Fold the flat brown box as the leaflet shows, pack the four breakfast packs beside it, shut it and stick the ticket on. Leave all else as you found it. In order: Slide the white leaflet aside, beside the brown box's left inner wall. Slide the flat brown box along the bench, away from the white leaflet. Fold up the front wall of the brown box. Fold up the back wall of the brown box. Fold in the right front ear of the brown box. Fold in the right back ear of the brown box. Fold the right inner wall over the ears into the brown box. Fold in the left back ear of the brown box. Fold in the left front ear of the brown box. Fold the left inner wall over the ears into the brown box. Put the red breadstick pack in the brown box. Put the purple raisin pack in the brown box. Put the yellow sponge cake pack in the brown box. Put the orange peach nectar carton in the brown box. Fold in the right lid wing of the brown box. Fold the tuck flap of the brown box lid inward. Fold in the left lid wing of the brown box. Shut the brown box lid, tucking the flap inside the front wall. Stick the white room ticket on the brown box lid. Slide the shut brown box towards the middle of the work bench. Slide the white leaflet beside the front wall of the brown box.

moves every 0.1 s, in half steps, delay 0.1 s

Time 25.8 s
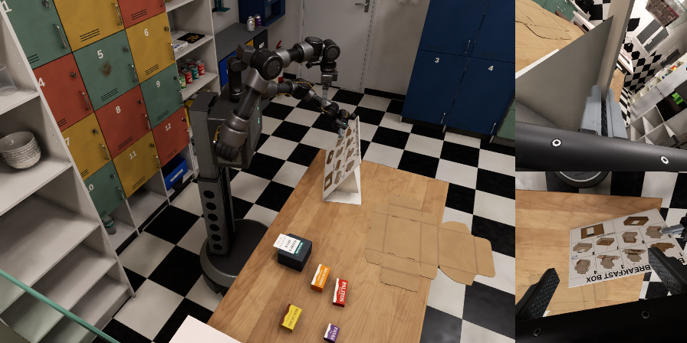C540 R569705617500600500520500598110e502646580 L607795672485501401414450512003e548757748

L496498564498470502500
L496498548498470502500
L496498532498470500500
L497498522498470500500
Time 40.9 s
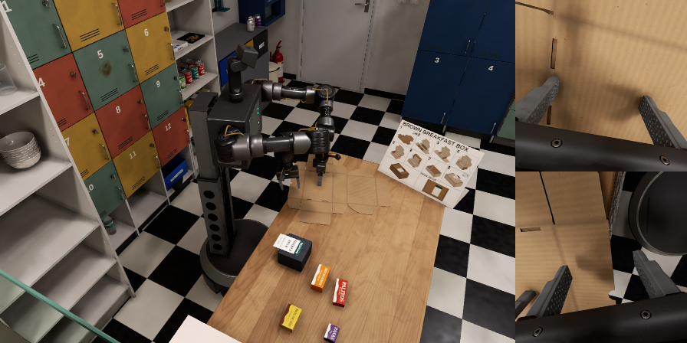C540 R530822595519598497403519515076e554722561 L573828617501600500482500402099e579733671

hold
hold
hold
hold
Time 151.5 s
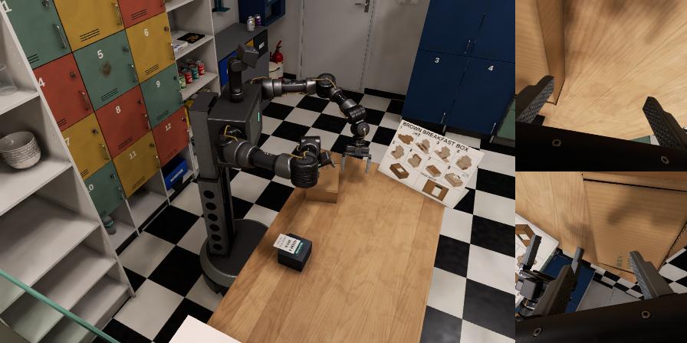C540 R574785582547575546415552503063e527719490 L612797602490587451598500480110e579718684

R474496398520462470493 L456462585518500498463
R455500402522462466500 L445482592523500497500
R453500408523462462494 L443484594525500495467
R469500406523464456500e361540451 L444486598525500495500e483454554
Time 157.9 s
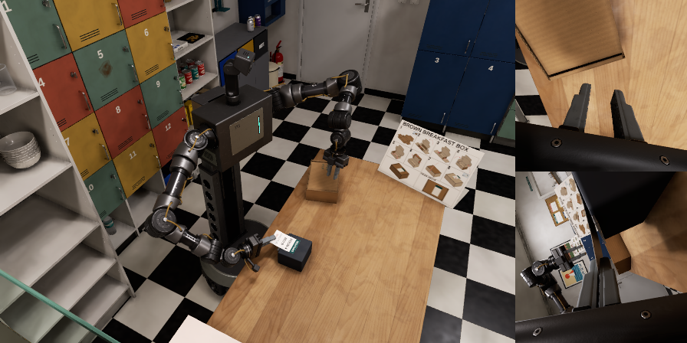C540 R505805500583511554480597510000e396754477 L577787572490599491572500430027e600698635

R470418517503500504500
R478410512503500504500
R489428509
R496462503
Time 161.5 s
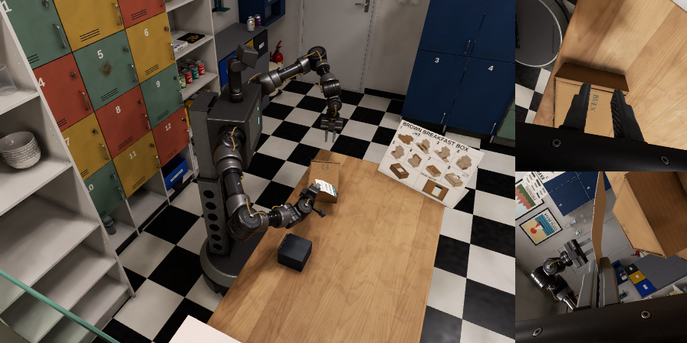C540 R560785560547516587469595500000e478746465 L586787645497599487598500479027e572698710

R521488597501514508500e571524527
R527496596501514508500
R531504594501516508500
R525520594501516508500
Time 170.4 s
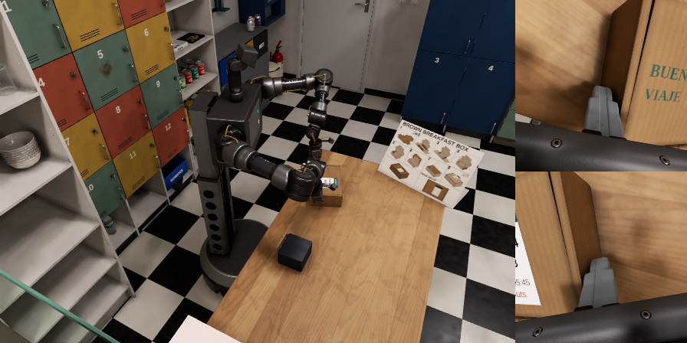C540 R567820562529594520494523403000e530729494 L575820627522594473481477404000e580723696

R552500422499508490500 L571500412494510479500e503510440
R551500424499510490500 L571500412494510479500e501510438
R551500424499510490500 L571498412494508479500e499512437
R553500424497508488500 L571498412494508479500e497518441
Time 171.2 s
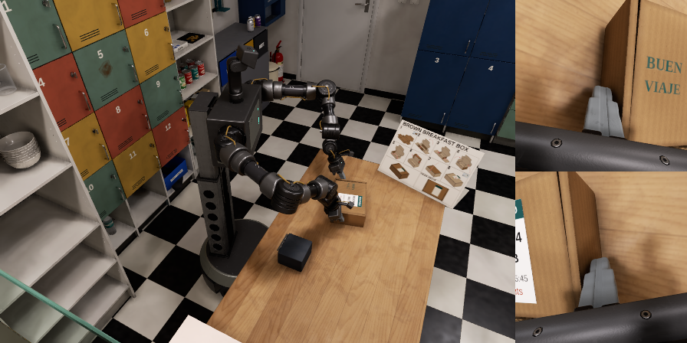C540 R589820529545588512485521404000e517731481 L606820592543583465463480409000e579730669

R551498424496508485500 L567498411492510481500
R553498426495510487500 L567498411492510481500
R553498426496510485500 L569498412490510479500
R553498428496508485500 L569498412490510479500
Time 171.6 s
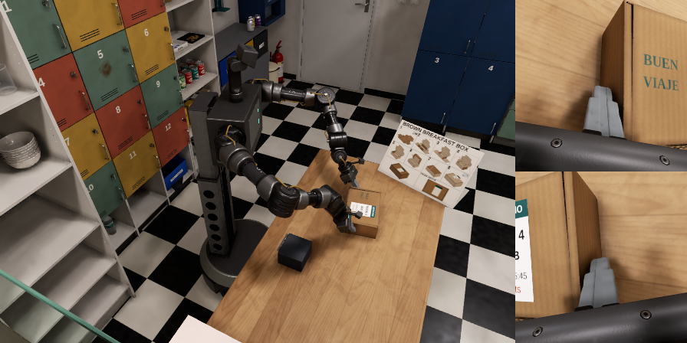C540 R600820513553584507480520404000e514733480 L621820575551575458455482412000e576735656

R553498426496508485500 L567498411490510479500
R548498433495508487500e505506505 L560498421492510483500
R536498450497506490500 L544498437495508489500
R522498468 L527498463e474534463
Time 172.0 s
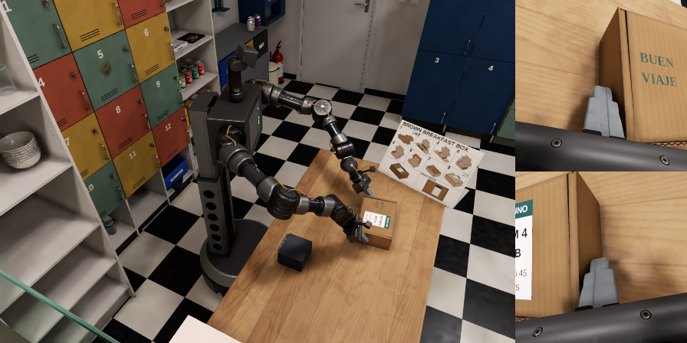C540 R609820500560580502477520405000e515735480 L633820561557567452448484416000e571742645

R508498483498502496500 L513498490
R496492485 L509492509
R490482479 L511480523
R479462471500498502511 L498468536494500497510
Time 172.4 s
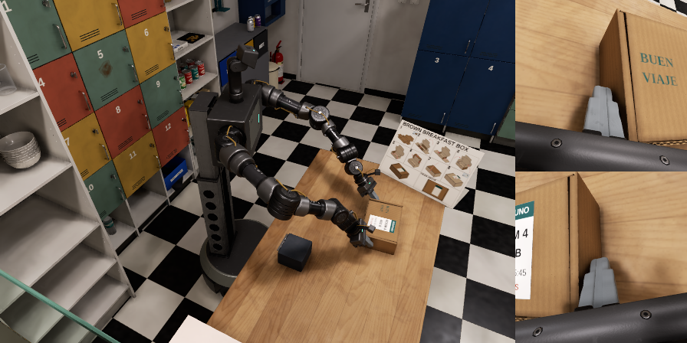C540 R611819495563578500476519405000e513735479 L637819558557565451446484417000e570745643

R465440470497498506500 L474458551491500495508
R451420470495498509522 L452448563485500494507
R436414480493498511500 L445442576483500494500
R420416493492496513511e445440473 L447442588481500492507
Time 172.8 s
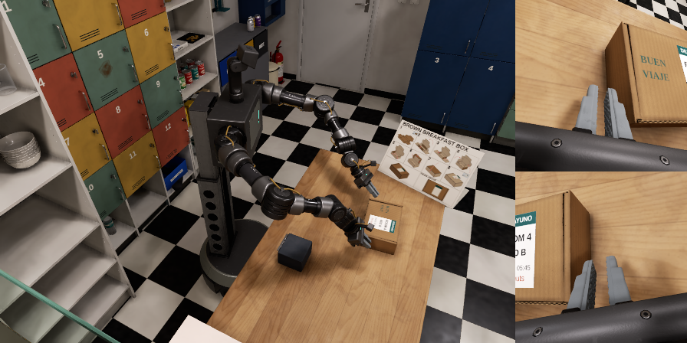C540 R603806488559581499476516404022e505725473 L631810569560559446446480418010e578736664

R406430509492496515500e444444477 L464450600481500492500
R398444526492498515511e444454479 L487464607481500494505e511480624
R391454535492498515500e446462481 L511476614481500494500e503500629
R393454540494496513511e449464486 L526484616481500492505e490528632
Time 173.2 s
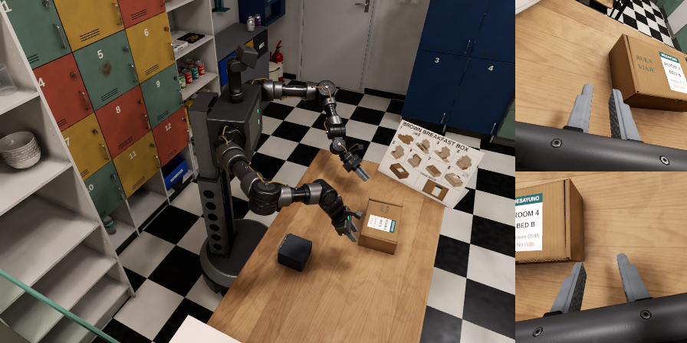C540 R587794490553585496477509403043e496718470 L625801586563550440445474421022e580731683

R391458539494496515500 L535492615481500492500e481542625
R395458538494496515505 L541492616481500492506
R414464530494498513500 L541494614481500492500e465540611
R439476521 L539492613481500492505e459542604
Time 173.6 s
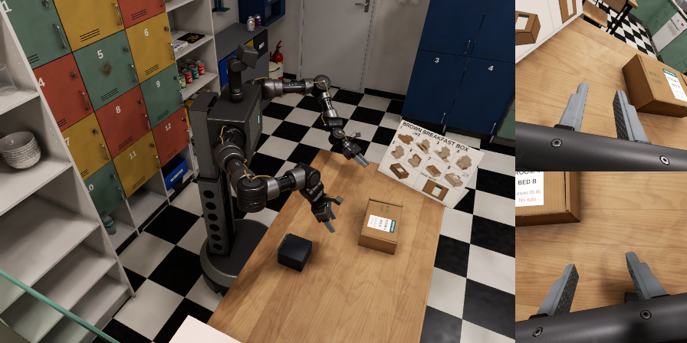C540 R565785497545589493479503402059e486711467 L631798609565538434444466425033e577736709

R466488512497500506500 L541494616481500492500e459536590
L541492616481500492505e461524578
L539492611481502492500e462518566
L539494611481502492506e463522556
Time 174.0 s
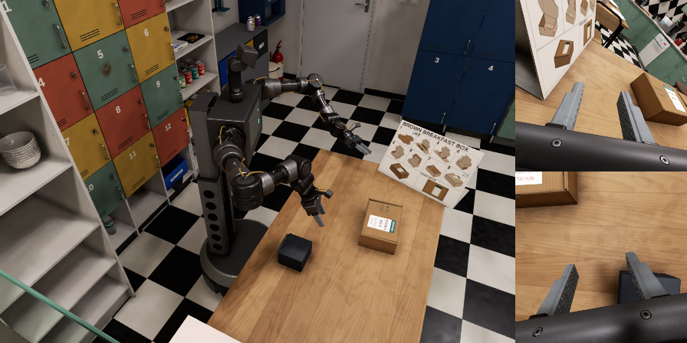C540 R557781500542590491480500402059e483708467 L638796633567525430441460429043e568743728

L543492612481502492500e469524543
R500500500 L546496600481500494505e477528525
L565500562479500493500e498546484
L578504517481502492503
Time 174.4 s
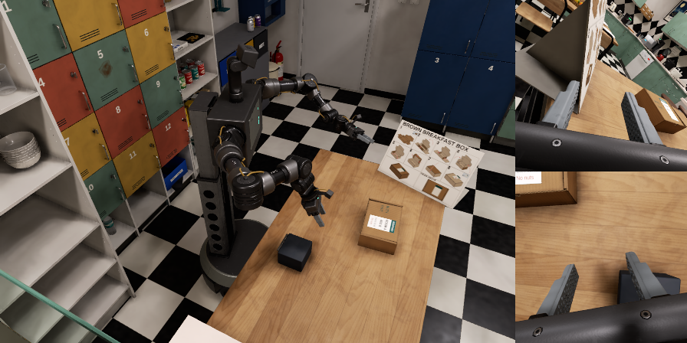C540 R557782500542591491479500402059e484709467 L646795655567512427438454436054e562748737

L569508476485502494500
L547508461490500497500
L522502470494498497500
hold
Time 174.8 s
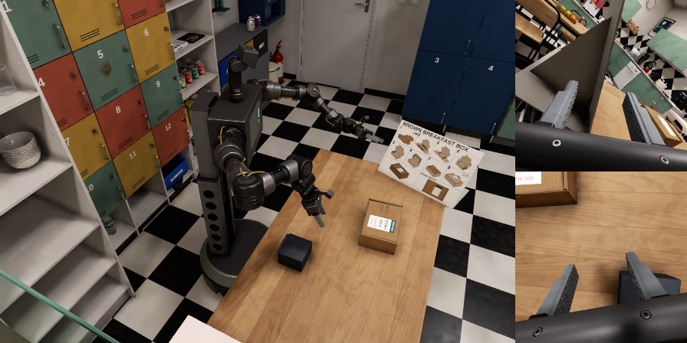C540 R557782500541591491479500402059e484708467 L660797655566501425435450442057e565759725

hold
L500500500
hold
hold
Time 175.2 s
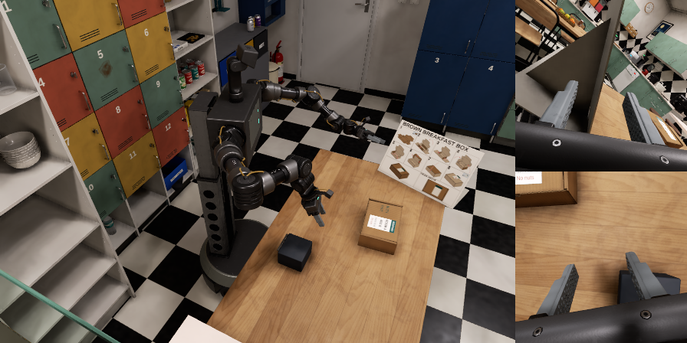C540 R557781500542591491480500402059e484708467 L660796654567500426435450442057e566760723

hold
L500498498
L500500498
R500500498 L500500498
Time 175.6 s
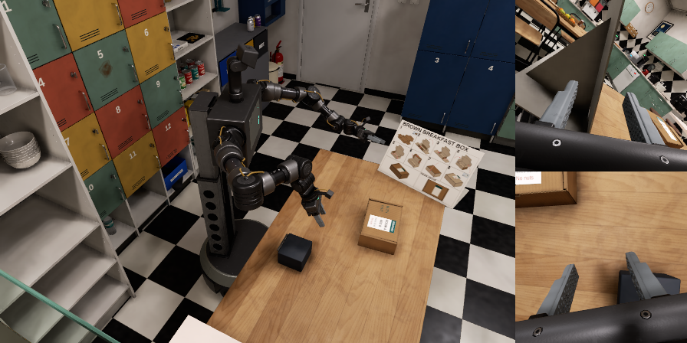C540 R557782500541591491480500402059e484708467 L661796653567500426436450442057e566760723

hold
hold
L502500496500500500489
L519500476
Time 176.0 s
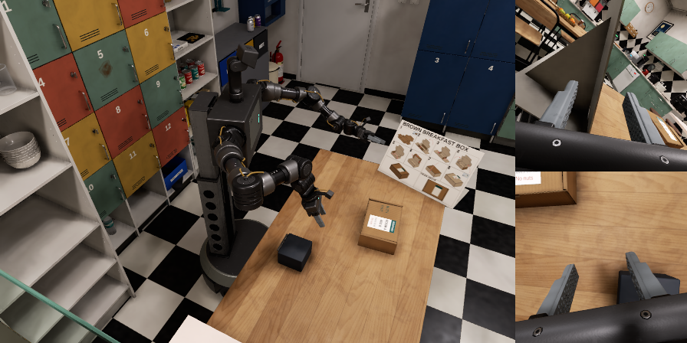C540 R557782499541591491480500402059e483709467 L661796653567500426436450442057e566760723

L540500454500500500478
L551500442
L549500441500500500494
L540500452
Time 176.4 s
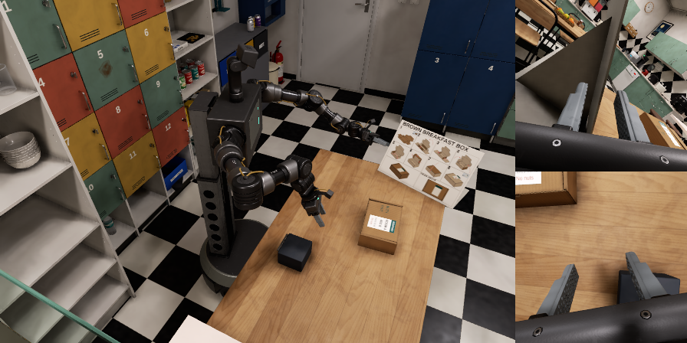C540 R557782499541591491479500402059e483709467 L669797644567500425435450442029e570765707

L530498467
L516500484
hold
hold
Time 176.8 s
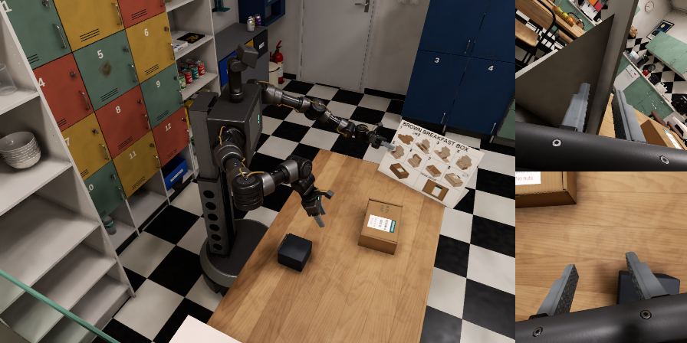C540 R557782499541591491480500402059e483709467 L674796638567500425435450442029e571768698

L500500500500500500481
hold
hold
hold
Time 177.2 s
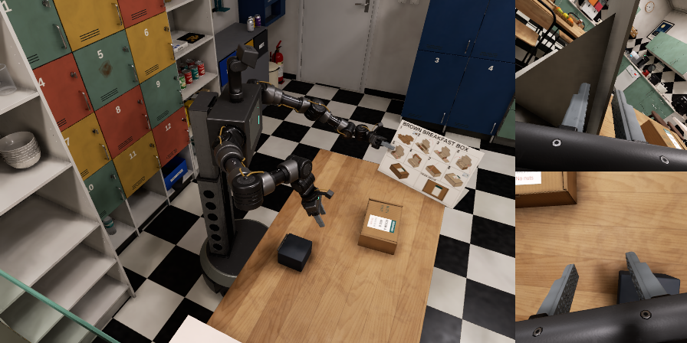C540 R557782499541591491480500402059e483709467 L674797638567500425435450442029e571768698

hold
hold
L500498502500500500491
hold
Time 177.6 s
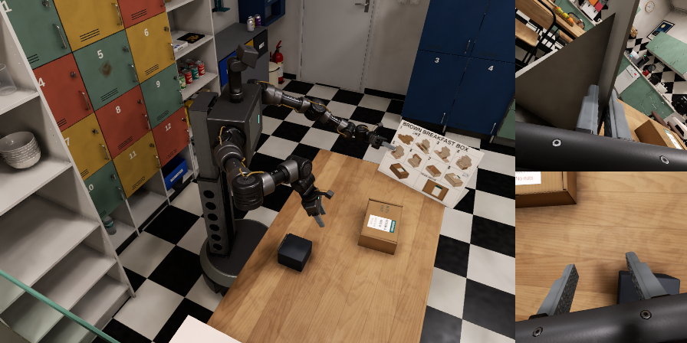C540 R557782499541591491480500402059e483709467 L674796638567500425435450442003e571767698

hold
L500500500
L498500502
L484498512500502500500
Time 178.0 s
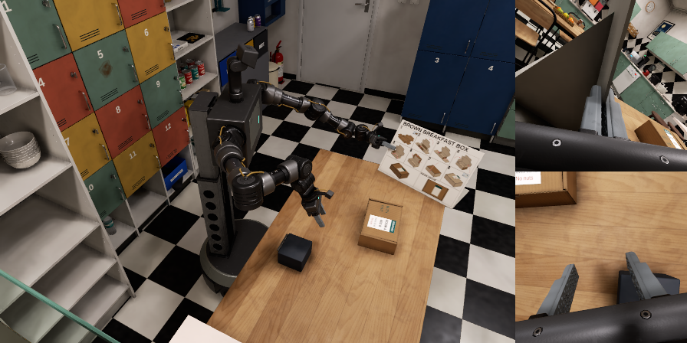C540 R557782499541591491480500402059e483709467 L674796638567500426436450442003e571767698

L467496526500506500500
L448496544500510500500
L437496553500514500500
L433496556500514498500
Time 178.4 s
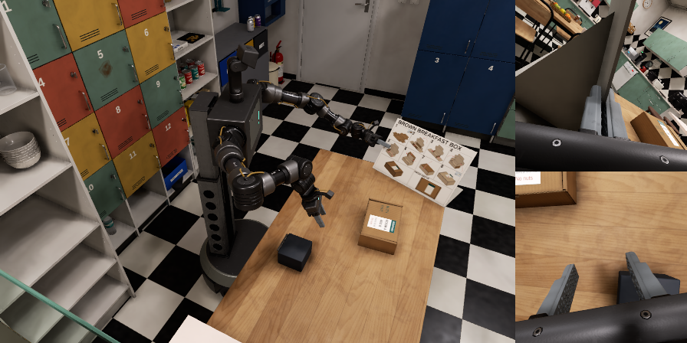C540 R557782499541591491480500402059e483709467 L665796646563501422433450445003e569763714

L433496554498514498500e479476572
L435496553498514498500
L435496553498514498500
L438496551498514498500
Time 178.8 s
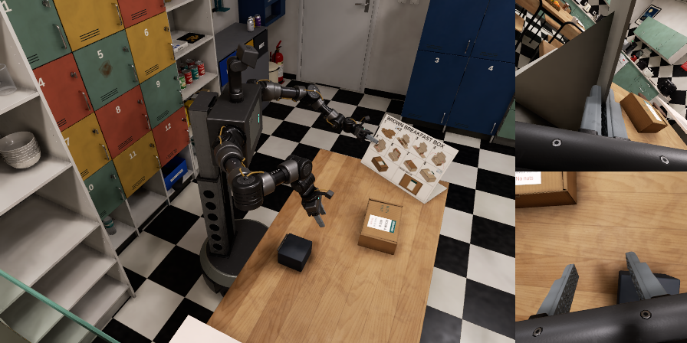C540 R557782499541591491480500402059e483709467 L652796656555501416428450452003e564758728

L438496551498516498500
L440496547498518498500
L442496545498520498500
L445496540496522498500
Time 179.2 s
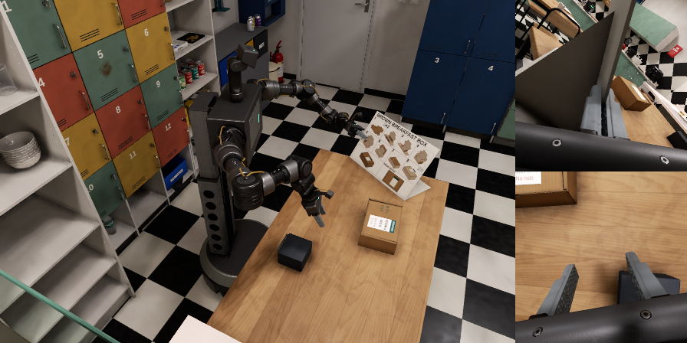C540 R557782499541591491480500402059e483709467 L639796666543501410422450462003e558755738

L447496538496522498500
L450496532496522498500
L452496529498524498500
L453496525498526500500
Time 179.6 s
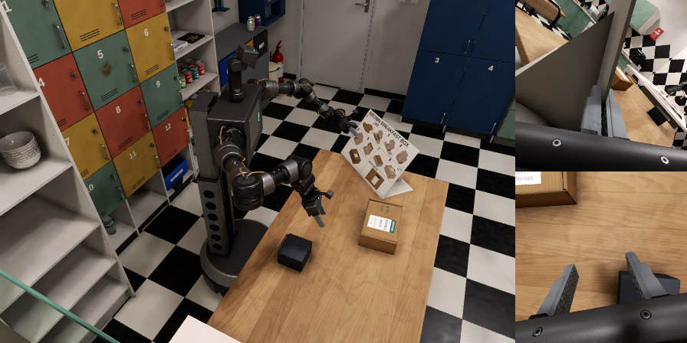C540 R557782500541591491480500402059e483709467 L628796673527501404417450476003e555757742

L455496521496528500500
L456498517496528500500
L456500511496528498500
L455498503496528498500
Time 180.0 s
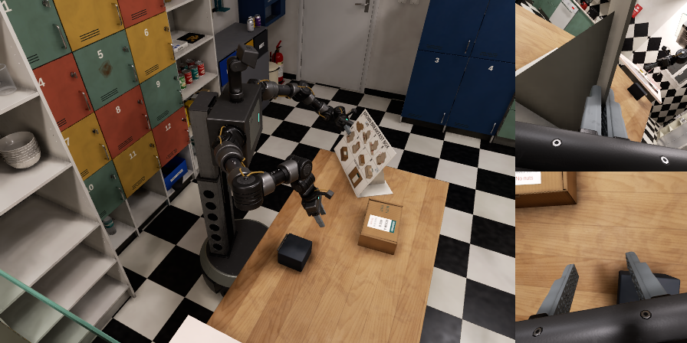C540 R557782499541591491480500402059e483709467 L619796677506501400414450494003e553762740

L455498493496530500500
L454496478498530500500
L456498463498528500500
L457496440496528500500
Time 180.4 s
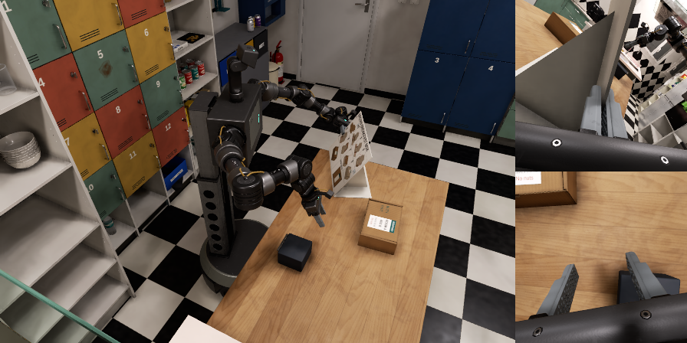C540 R557782499541591491480500402059e483709467 L611796674487501401414450510003e554765738

L461498421496528500500
L469496402496524502500
L477496390496518502500
L483496387496516502500
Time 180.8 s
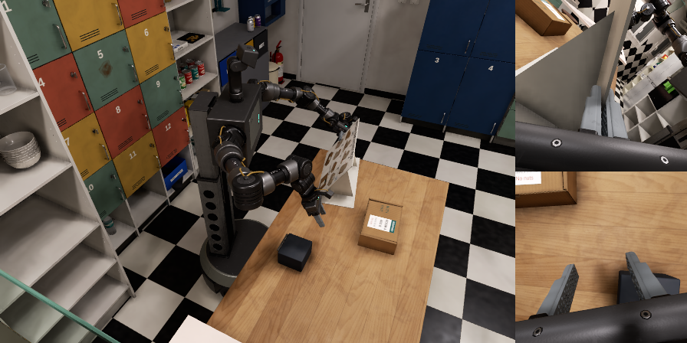C540 R557782499541591491479500402059e483709467 L605796658469501405417450526003e560764731

L485496391496514500500
L486496412498512502500
L489496438496508502500
L494496469
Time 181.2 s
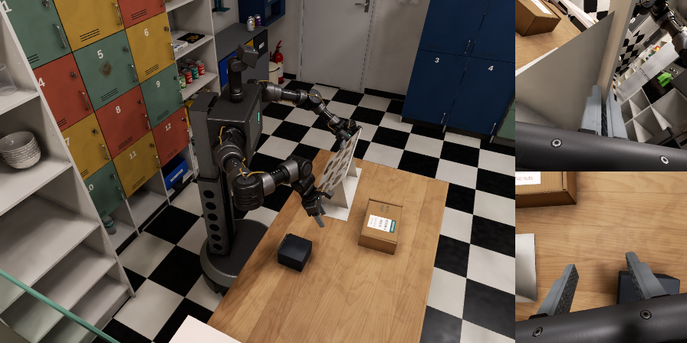C540 R557782499541591491480500402059e483709467 L602796636460502408420450534003e568763716

hold
hold
hold
hold
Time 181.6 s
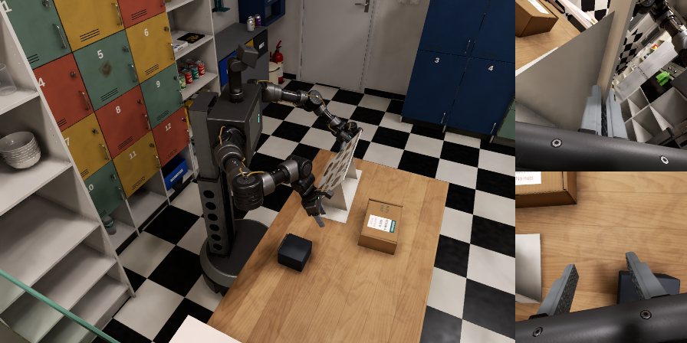C540 R557782500541591491480500402059e483709467 L602796635460501408420450534003e568763715

B500500495
B500500481
R498500500 B500500462
R494500497 L497496494 B500500447
B500500443
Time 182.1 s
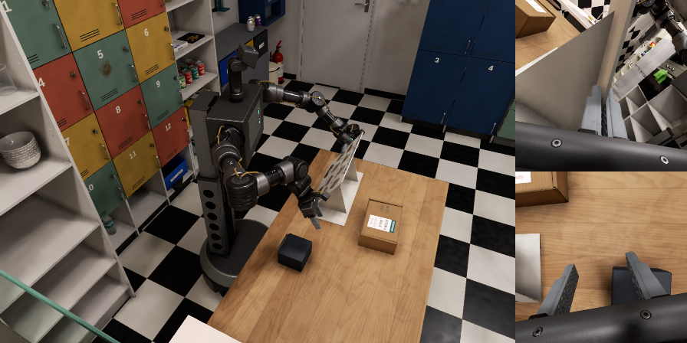C540 R548782493541591488473499404059e469709465 L603796625454501411423450540003e576763704

B500500448
B500500462
B500500482
L501498508
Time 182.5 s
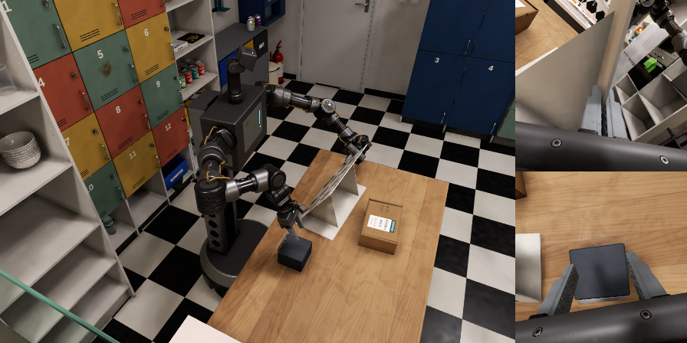C540 R530782481539591483461500408059e451709464 L601796605442502418429450549003e584763690

R505498505
hold
hold
hold
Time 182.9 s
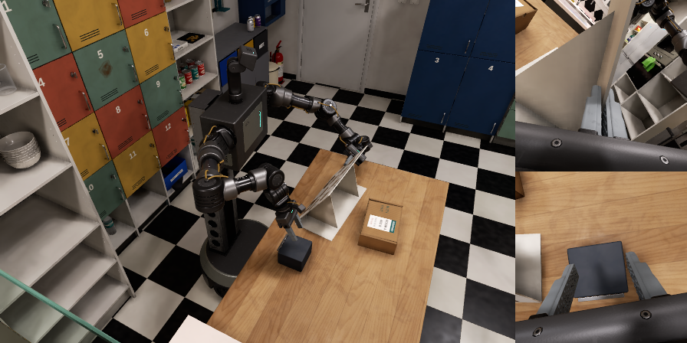C540 R530782482539591483460500408059e451708464 L602796605442501418429450550003e584763690

hold
hold
L500502504500500500500
L499502506502500500511
